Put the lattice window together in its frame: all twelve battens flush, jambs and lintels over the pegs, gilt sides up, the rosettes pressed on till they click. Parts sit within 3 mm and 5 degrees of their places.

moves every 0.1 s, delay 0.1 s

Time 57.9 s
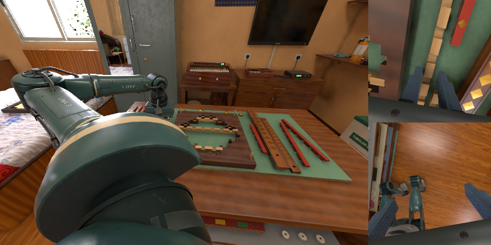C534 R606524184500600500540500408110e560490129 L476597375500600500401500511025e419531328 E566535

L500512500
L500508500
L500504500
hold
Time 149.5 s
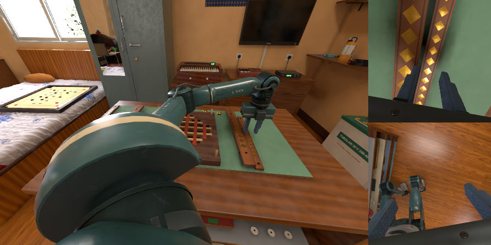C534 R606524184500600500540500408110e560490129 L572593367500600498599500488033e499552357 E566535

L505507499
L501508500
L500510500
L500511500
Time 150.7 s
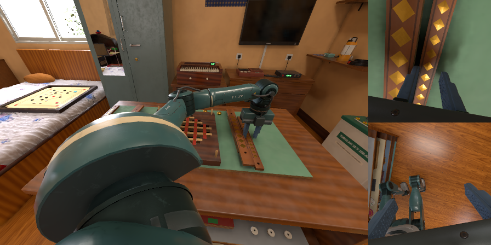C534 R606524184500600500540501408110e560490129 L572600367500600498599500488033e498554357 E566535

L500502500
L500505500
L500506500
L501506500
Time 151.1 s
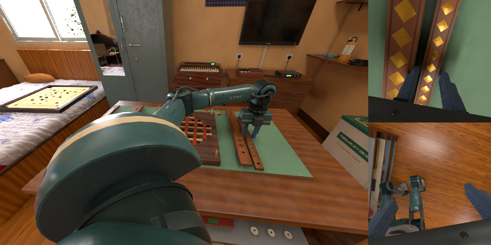C534 R606524184500600500540501408110e560490129 L571601367500600498599500488033e498554357 E566535

L501504500
hold
hold
L500500500500500500486
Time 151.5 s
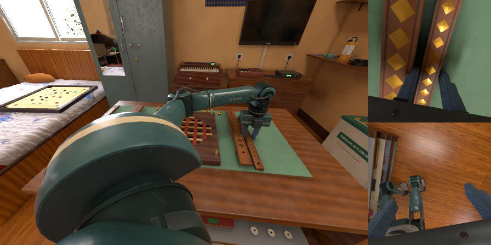C534 R606524184500600500540500408110e560490129 L571602367500600498599500488033e498555357 E566535

hold
hold
hold
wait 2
L500486500
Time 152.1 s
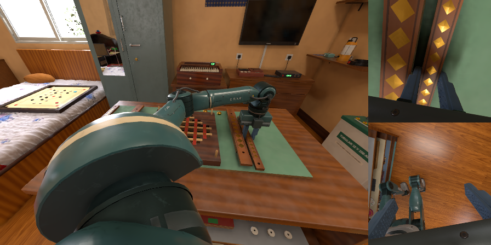C534 R606524184500600500540500408110e560490129 L571602367500600498599500488027e498555357 E566535

L500470500
L499457500
L494456500
L478464502
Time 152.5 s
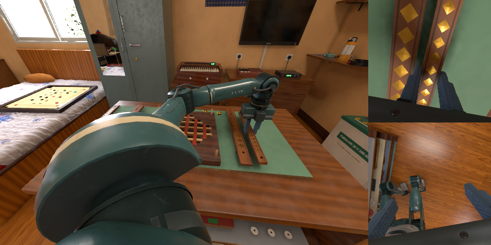C534 R606524184500600500540500408110e560490129 L571592367500600498599500488027e499552357 E566535

L459476505500499500500
L445489508
L440497508
L441501507
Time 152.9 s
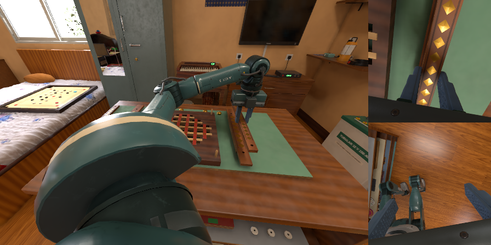C534 R606524184500600500540501408110e560490129 L556581369501600499599499489027e485547360 E566535

L446502506
L462509505
L480515503
L492512501
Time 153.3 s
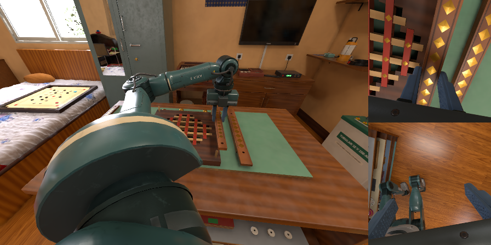C534 R606524184500600501540501408110e560490129 L535582372501600499599499489027e463544358 E566535

hold
hold
hold
hold
L500502500
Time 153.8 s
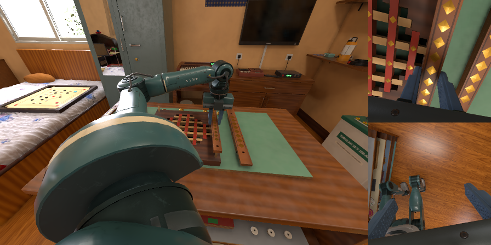C534 R606524184500600500540500408110e560490129 L533585372500600499599500489027e461543357 E566535

L501504500
L500505500
L500505500
L500505500
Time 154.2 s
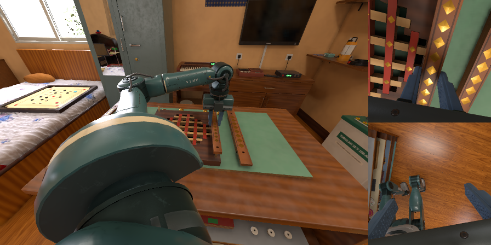C535 R606524184500600500540500408110e560490129 L533587372500600499599500489027e461543357 E566535

L500505500
L500505500
L500506500
L500506500
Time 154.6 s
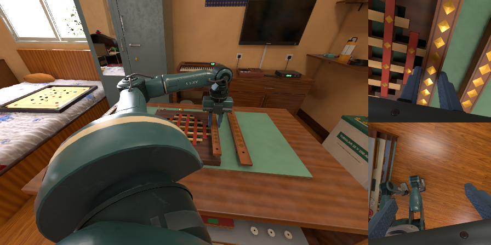C534 R606524184500600500540500408110e560490129 L533589372500600499599500489027e461544357 E566535

L500505500
L500505500
L500506500
L500506500
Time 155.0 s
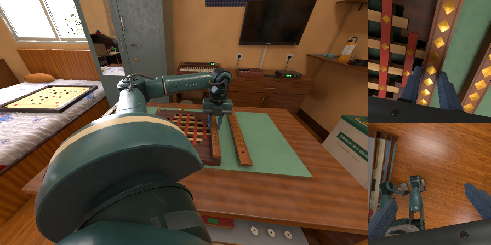C534 R606524184500600500540500408110e560490129 L533592372500600499599500489027e460544357 E566535

L500505500
L500505500
L500505500
L500505500
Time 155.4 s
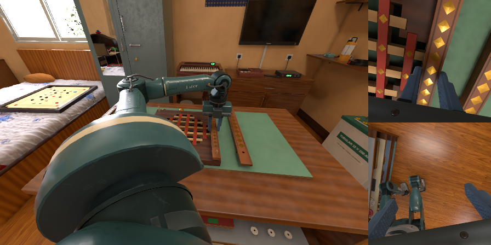C534 R606524184500600500540500408110e560490129 L533594372500600499599500489027e460544357 E566535

L500505500
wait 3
L500500500500500500514
L500500500500500500509
hold
hold
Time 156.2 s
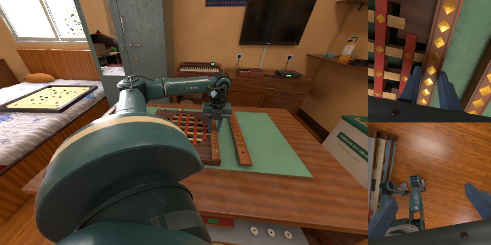C534 R606524184500600500540500408110e560490129 L533596372500600499599500489027e460544357 E566535

hold
hold
hold
hold
L499493500
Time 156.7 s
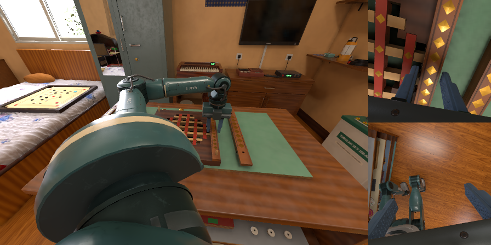C534 R606524184500600500540500408110e560490129 L533596372500600499599500489036e460544357 E566535

L499479500
L493468501501500500503
L481465503
L465474506501499500500
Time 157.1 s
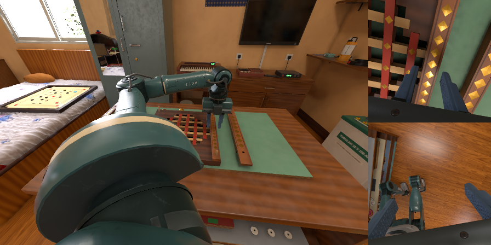C534 R606524184500600500540500408110e560490129 L532588372500600499599500489039e459543357 E566535

L450487509502499500500
L442497510502500500500e449483474
L440500510502501500500
L440501510502500500500
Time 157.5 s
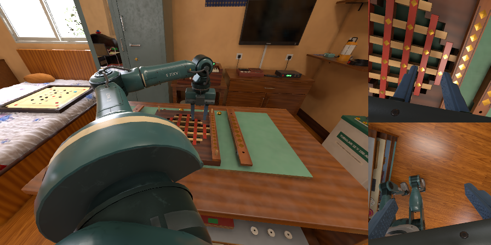C534 R606524184500600500540501408110e560490129 L513581376500600502599500489039e443536350 E566535

L440500510503500500500
L439500510503500500500e465489464
L440500511502500500500e469495465
L440500511502500500500e473498466
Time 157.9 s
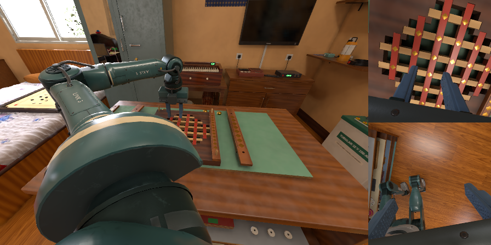C534 R606524184500600501540501408110e560490129 L488581380501600506599500489039e425530335 E566535

L440500511503500500500
L439500510503500500500
L439500510503500500500
L440500510e487505476
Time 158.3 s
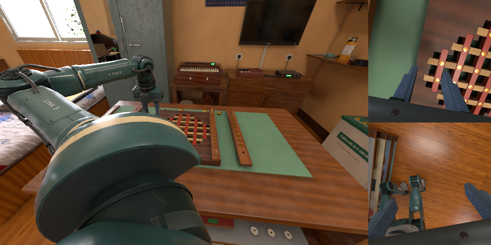C534 R606524184500600500540501408110e560490129 L462582385502600509599499489039e415529321 E566535

L440500511502499500500
L440500511503499500500
L440500510503500500500
L439500510503500500500e496506492
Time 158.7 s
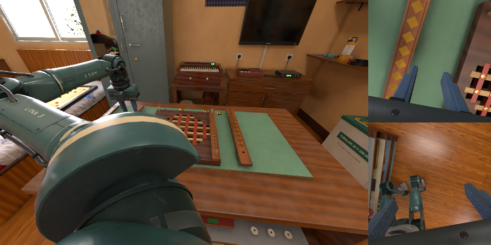C535 R606524184500600500540501408110e560490129 L437581389503599513599498489039e411531312 E566535

L440500510503500500500e498507498
L440500510503500501500e499508501
L441500511503500501500
L448508511503500500500
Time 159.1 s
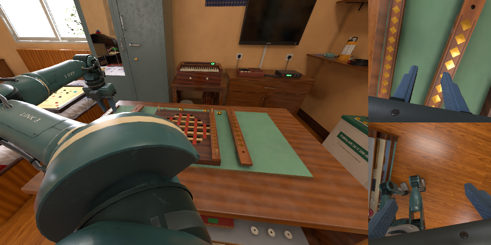C535 R606524184500600501540501408110e560490129 L411581394504598517599498489039e409534310 E566535

L459520512
L473527511
L488527509501500501500
L498519506
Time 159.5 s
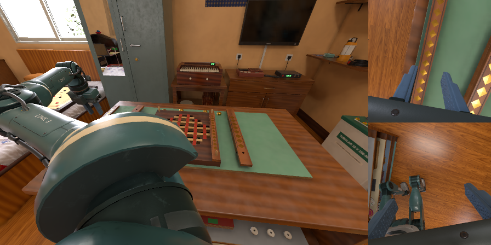C534 R606524184500600500540501408110e560490129 L393589398505598519599497489039e412538316 E566535

L501509503
hold
hold
hold
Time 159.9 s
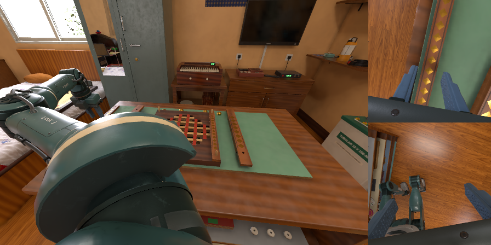C534 R606524184500600500540501408110e560490129 L392594400504598520599498489039e412541317 E566535

L500507502
L501514504
L501517504
L500515503
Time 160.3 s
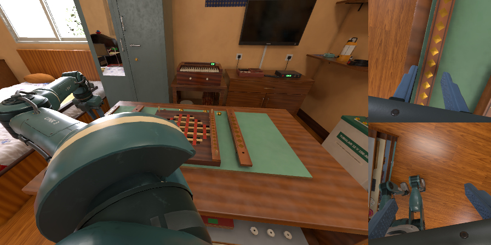C534 R606524184500600500540500408110e560490129 L393598401504598520599498489039e413542318 E566535

L500511502
L501508502
hold
hold
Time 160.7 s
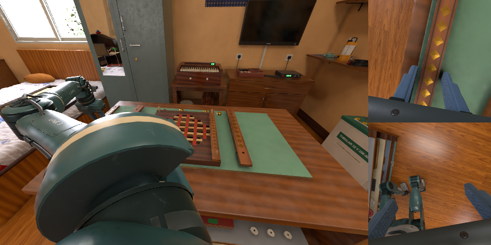C534 R606524184500600500540500408110e560490129 L393603402504598520599498489039e413544319 E566535

L500500500500500500480
hold
hold
hold
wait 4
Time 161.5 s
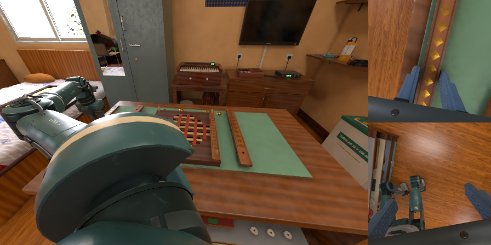C534 R606524184500600500540500408110e560490129 L393603402504598520599498489028e413545320 E566535

hold
hold
L500486500e499497502
L500472500
L500460500
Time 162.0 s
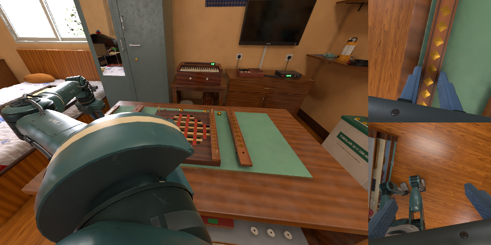C535 R607524184500600500540500408110e560490129 L393600402504598520599498489027e413544319 E566535

L503457499
L519464495
L535475490
L548486486e490494477
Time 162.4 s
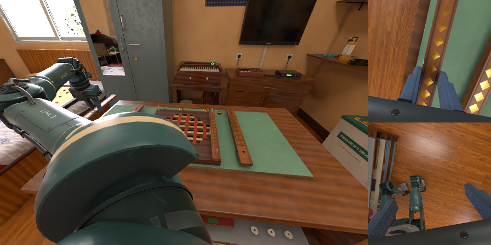C535 R606523184500600500540500408110e560490129 L396583401504598520599498489027e413535318 E566535

L554495484
L557500483
L558502483
L558501483
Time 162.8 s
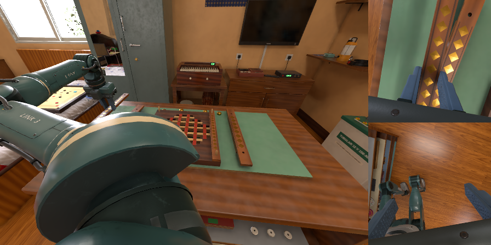C535 R606524184500600500540500408110e560490129 L417580394503598520599499489027e409533309 E566535

L558500483e500498499
L557500483e502500505
L557500484
L554501485499501499500
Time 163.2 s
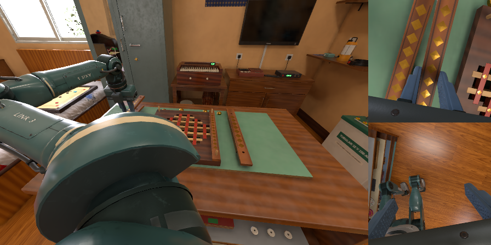C534 R606524184500600500540500408110e560490129 L441580387502598520599500489027e409531308 E566535

L550503486
L535509490
L518515494
L506512498
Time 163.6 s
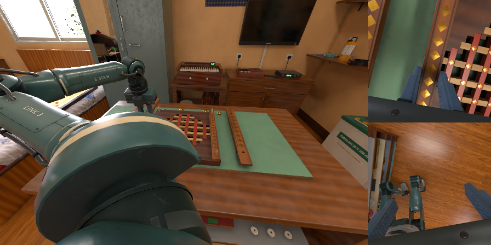C534 R606524184500600500540500408110e560490129 L461582381503598519599500489027e411529313 E566535

L502504500
hold
hold
L500501500
L500503499
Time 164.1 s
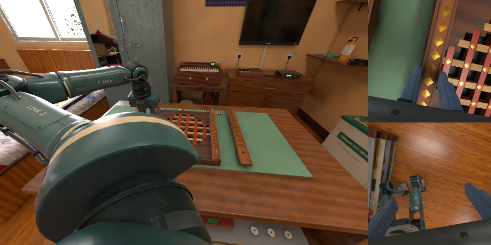C534 R606524184500600500540500408110e560490129 L462585381503598519599499489027e412530314 E566535

L500504499
L499504500
L499505500
L500506500
